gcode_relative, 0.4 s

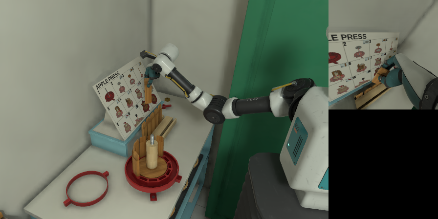R 591 -526 1172, 24 10 -97, 41 -91 0, 7, tips 15 36 124, 23 57 126, 5 58 125, -10 40 61, -20 36 57. Base. Camera 380 534 1727, 10 -83 -55, -99 -14 3

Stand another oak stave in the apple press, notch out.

G91 G1 X2.9 Y16.1 Z5.2 A-0.9 B0.4 C0.0 S0.0
M100 (base) -83.6 61.3 8.0
